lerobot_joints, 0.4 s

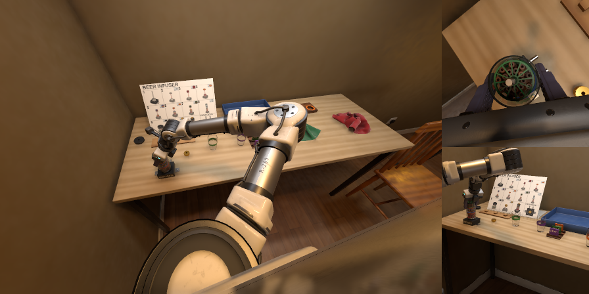R joints 55 101 -104 120 -89 41 5, 717 122 117, 26 45 -86, 87 -50 0, 59. Torso joints 673. Camera 244 -24 661, 63 -20 -75, -30 -95 0
{"j1.pos": 54.6, "j2.pos": 101.3, "j3.pos": -104.0, "j4.pos": 119.8, "j5.pos": -89.4, "j6.pos": 41.3, "j7.pos": 4.9, "grip.pos": 54, "t1.pos": 672.8}

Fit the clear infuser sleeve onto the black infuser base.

{"j1.pos": 54.7, "j2.pos": 101.3, "j3.pos": -104.0, "j4.pos": 119.8, "j5.pos": -89.5, "j6.pos": 41.3, "j7.pos": 4.9, "grip.pos": 71, "t1.pos": 672.7}
